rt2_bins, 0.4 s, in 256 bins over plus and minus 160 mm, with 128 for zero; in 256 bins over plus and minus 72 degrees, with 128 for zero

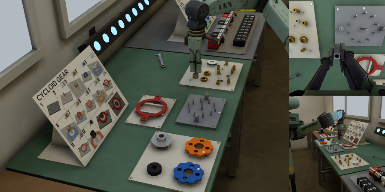R 632 -106 146, 0 -1 -100, 27 96 -1, 13. Base. Camera 679 1383 912, 10 -85 -52, -99 -8 -6

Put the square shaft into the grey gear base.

0 116 198 133 128 128 128 235 128 128 128
